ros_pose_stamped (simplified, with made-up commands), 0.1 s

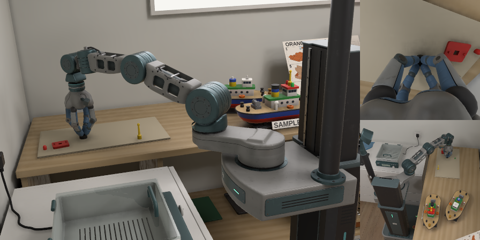R 574 -478 40, 0 0 -100, 88 -47 0, 11, tips 0 -15 159, 15 0 159, 0 15 159, -15 0 159. Base. Camera 548 1013 557, -22 -92 -32, -97 25 -4
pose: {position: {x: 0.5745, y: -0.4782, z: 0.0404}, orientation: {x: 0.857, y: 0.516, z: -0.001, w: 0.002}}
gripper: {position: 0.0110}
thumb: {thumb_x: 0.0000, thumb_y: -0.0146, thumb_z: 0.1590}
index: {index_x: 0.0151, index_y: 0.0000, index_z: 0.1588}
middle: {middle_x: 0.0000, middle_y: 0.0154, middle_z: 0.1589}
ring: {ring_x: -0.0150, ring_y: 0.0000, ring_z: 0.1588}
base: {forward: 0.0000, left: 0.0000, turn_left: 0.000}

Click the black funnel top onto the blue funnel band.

pose: {position: {x: 0.5750, y: -0.4786, z: 0.0378}, orientation: {x: 0.857, y: 0.516, z: -0.001, w: 0.002}}
gripper: {position: 0.0000}
thumb: {thumb_x: 0.0000, thumb_y: -0.0047, thumb_z: 0.1526}
index: {index_x: 0.0011, index_y: 0.0000, index_z: 0.1505}
middle: {middle_x: 0.0000, middle_y: 0.0014, middle_z: 0.1506}
ring: {ring_x: -0.0010, ring_y: 0.0000, ring_z: 0.1505}
base: {forward: 0.0001, left: -0.0001, turn_left: 0.000}
